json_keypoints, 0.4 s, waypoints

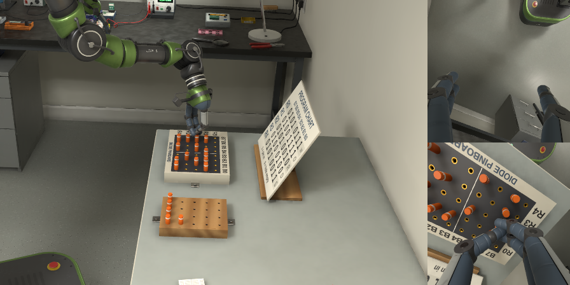R 572 -194 67, 0 0 -100, -21 98 0, 0, tips 0 4 140, 12 2 144, -12 1 144. L 444 594 137, 0 0 -100, -100 0 0, 126, tips 0 75 145, 12 -74 147, -12 -74 147. Base. Camera -86 -1659 895, 39 79 -47, 91 -41 5
{"right": {"points": [572.2, -193.8, 187.1, 573.8, -203.5, 67.1, 569.7, -183.9, 67.2], "thumb": [0.0, 3.9, 139.8], "index": [11.5, 2.0, 144.4], "middle": [-11.5, 1.3, 144.5]}, "left": {"points": [443.9, 593.8, 257.3, 370.5, 593.5, 137.6, 516.6, 593.6, 137.1], "thumb": [0.0, 75.2, 145.4], "index": [11.5, -74.1, 146.5], "middle": [-11.5, -74.1, 146.5]}, "base": [0.0, 0.0, 0.000]}

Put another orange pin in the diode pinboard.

{"right": {"points": [550.0, -233.5, 212.5, 553.6, -251.4, 92.5, 546.1, -215.5, 92.5], "thumb": [0.0, -18.1, 145.9], "index": [11.5, 17.2, 146.5], "middle": [-11.5, 16.4, 146.6]}, "left": {"points": [442.8, 594.2, 257.7, 369.4, 593.9, 137.9, 515.5, 594.0, 137.5]}, "base": [-0.1, -0.1, 0.000]}
